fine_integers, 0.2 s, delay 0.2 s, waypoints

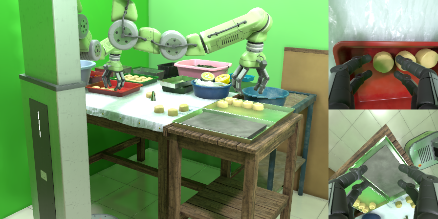R 440 -450 195, 6 12 -99, -88 47 0, 62, tips 18 -39 146, 18 39 146, -18 39 146, -18 -39 146. L 476 451 45, -4 10 -99, -29 95 10, 47, tips 18 32 146, 18 -31 146, -18 -31 147, -18 31 146. Base. Camera -756 -1250 530, 66 69 -28, 72 -69 1
44028,-45041,19510,-15602,25890,1054,6183,1842,-3903,14650,1842,3880,14632,-1842,3880,14632,-1842,-3877,14633,47637,45063,4487,4579,-30824,-1571,4718,1842,3172,14645,1842,-3146,14619,-1842,-3121,14654,-1842,3123,14625,0,0,0

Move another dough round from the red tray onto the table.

44023,-45050,19508,-15600,25886,1070,6238,1842,-3928,14653,1842,3915,14635,-1842,3915,14635,-1842,-3912,14636,47694,45041,2331,4591,-30865,-1584,4236,1842,2897,14646,1842,-2886,14620,-1842,-2779,14655,-1842,2863,14626,23,44,-8
